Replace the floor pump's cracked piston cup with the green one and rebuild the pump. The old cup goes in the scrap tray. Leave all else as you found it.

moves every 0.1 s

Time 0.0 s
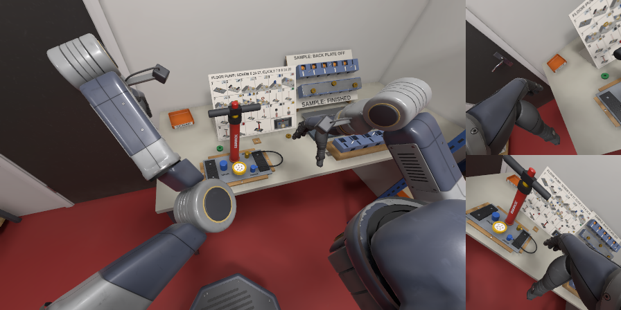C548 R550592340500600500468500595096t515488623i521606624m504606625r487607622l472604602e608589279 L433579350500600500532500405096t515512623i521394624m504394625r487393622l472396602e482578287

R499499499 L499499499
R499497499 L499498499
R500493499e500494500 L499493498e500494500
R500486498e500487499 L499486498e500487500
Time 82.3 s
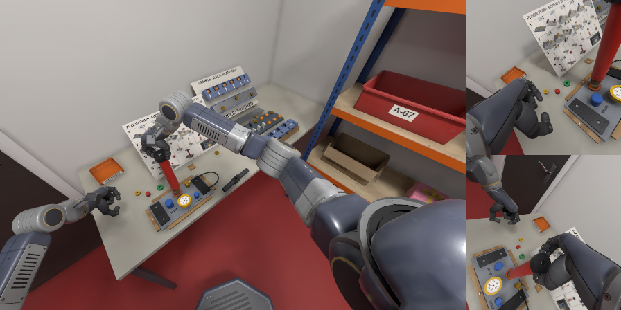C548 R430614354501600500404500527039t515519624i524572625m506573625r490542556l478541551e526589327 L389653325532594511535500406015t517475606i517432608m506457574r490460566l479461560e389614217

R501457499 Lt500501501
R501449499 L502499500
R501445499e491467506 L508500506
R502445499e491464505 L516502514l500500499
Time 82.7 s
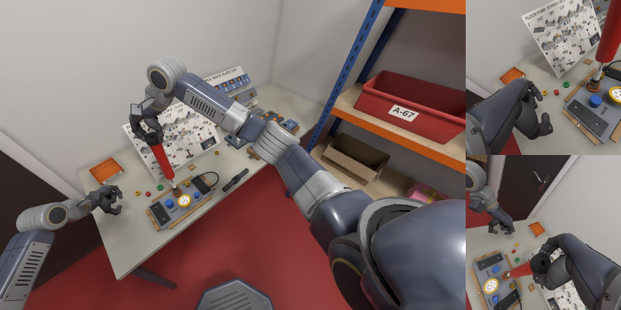C548 R430592354501600501404500527039t515519624i524572625m506573625r490542556l478541551e523577329 L391653327532594512535500406016t517475607i517431608m506457574r490460567l478461560e389614218

R502445499e489465502 L525504521
R502445499e486463500 L531505527
R501445499e487462498 L534506530e501501518
R502446500 L535506530e505503532
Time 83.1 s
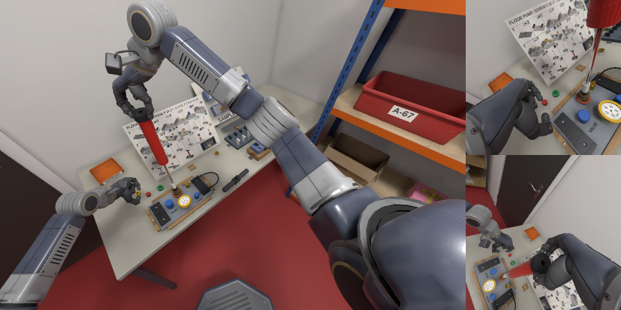C548 R430572354501600500404500527039t515519624i524572625m506573625r490542556l478541551e518562329 L402656338532594512534500406016t517475607i517431608m506457574r490460567l478461559e389615228

R507452505 L536507528e508505533
R514461514500501500500 L536508525e509504530
R524480526500503500500 L533510520e510503524
R532500535500504500500 L530510515e510504519
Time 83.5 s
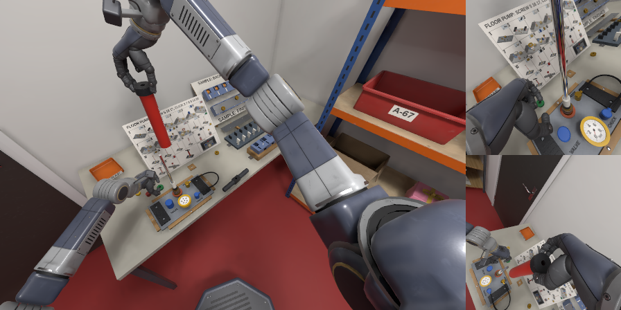C548 R437556363501600500404501530039t515519624i524572625m506573625r490542556l478541551e517550328 L419661350532594511534499406016t517475607i517431608m506457574r490460567l478461559e393616241

R534516539501505500500 L523508509e509503513
R530525536501505500500 L516506505e506502508
R525534528500506500500 L508503502
R520541522500507500500
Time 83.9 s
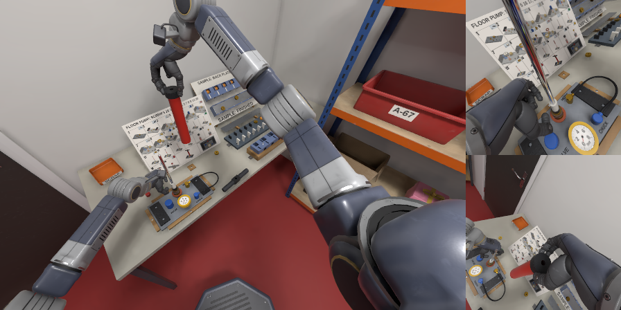C548 R449569378501600500407501538039t515519624i524572625m506573625r490542556l478541551e525556331 L424663352532594511535500406016t517475607i517431608m506457574r490460567l478461559e395617245

R517545518500508500500
R516547517501507500500
R516548517501507500500 L501499499
R516547517500507500500e514526498
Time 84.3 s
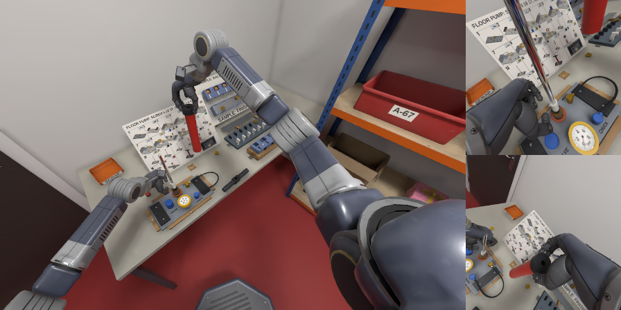C548 R456590386501600500412501548039t515519624i524572625m506573625r490542556l478541551e533571332 L424663352532594511535500406016t517475607i517431608m506457574r490460567l478461559e396617245

R515547516500506500500e513523497
R515547516500506500500
R513548514500507500500
R511549512501506500500
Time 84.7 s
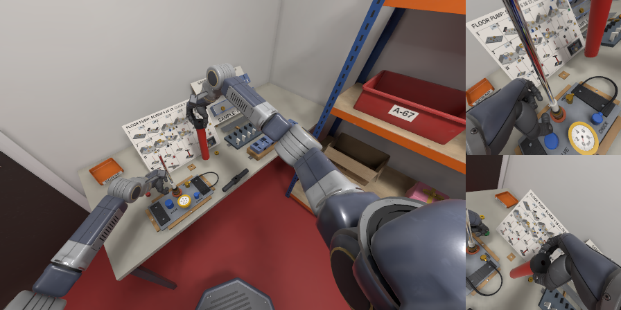C548 R461609393501600500417501555039t515519624i524572625m506573625r490542556l478541551e538582330 L424663352532594511535500406016t517475607i517431608m506457574r490460567l478461559e396617245

R508547507
R505543503
R502533501
R501523499e499507497
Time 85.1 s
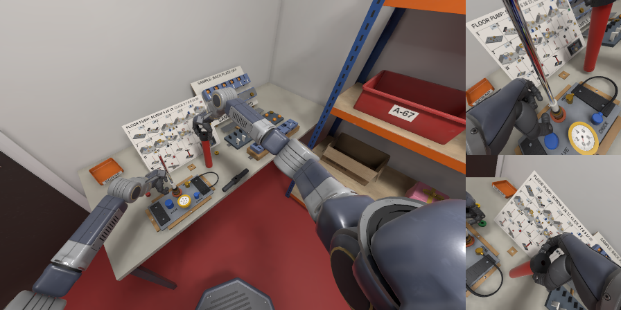C548 R463630395501600500418501557039t515519624i524572625m506573625r490542556l478541551e538591327 L424663352532594511535500406016t517475607i517431608m506457574r490460567l478461559e396617245

R500515498
R501510498
R500504498
R501500499
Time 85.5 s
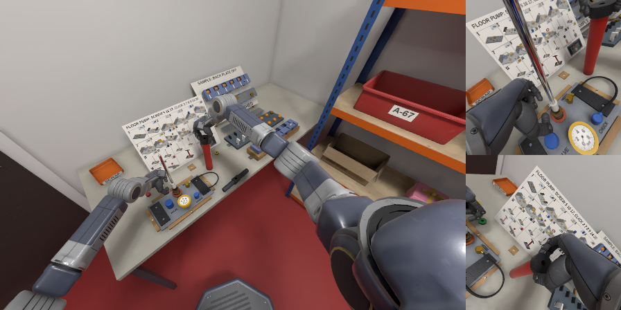C548 R463634395501600501418500557039t515519624i524572625m506573625r490542556l478541551e539593327 L424663352532594511535500406016t517475607i517431608m506457574r490460567l478461559e396617245

hold
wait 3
R500499498
R499499498
hold
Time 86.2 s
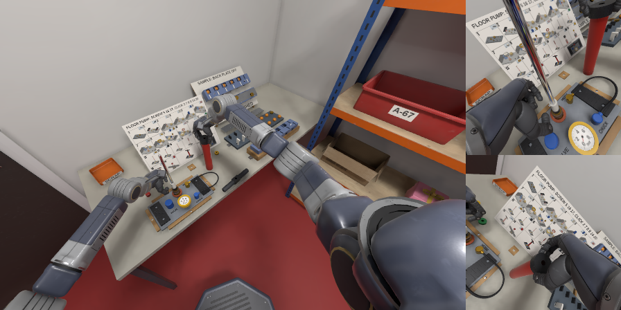C548 R463634395501600501418500557039t515519624i524572625m506573625r490542556l478541551e539593327 L424663352532594511535500406016t517475607i517431608m506457574r490460567l478461559e396617245

hold
R501499499
hold
Rt501519496i499491498m500491497 L503501500
Rt501500500i500499500m500499500 L509503502
R501498499t500499500i500502500m500501500 L513504503
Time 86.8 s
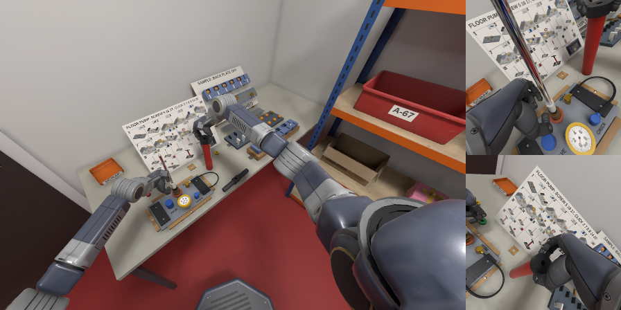C548 R463634395501600501418501557041t515517624i525573625m506573626r490542556l478541551e539593327 L427664353532594511534500406016t517475607i517431608m506457574r490460567l478461559e396618246

Rt500498500i500503500m500503500 L512505503
R501491499t500498500i500504500m500504500 L509506502
R500479498t500493500i500507500m500508500r500499502l500499501 L506506500
R500471495500500502500t500494500m500506500r501497503l501498505 L503504499
